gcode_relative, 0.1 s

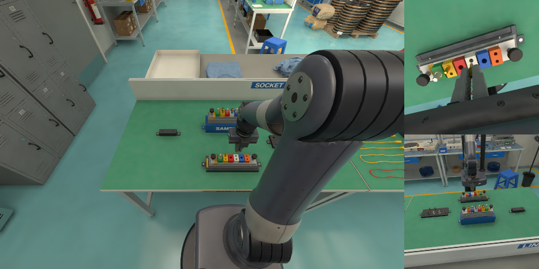R 393 -10 134, 0 -1 -100, 0 -100 1, 6. Base. Head 0 52. Camera 16 154 713, 62 0 -78, 0 -100 0

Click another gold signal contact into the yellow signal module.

G91 G1 X-5.3 Y14.3 Z-2.8 A0.0 B0.0 C0.0 S0.4
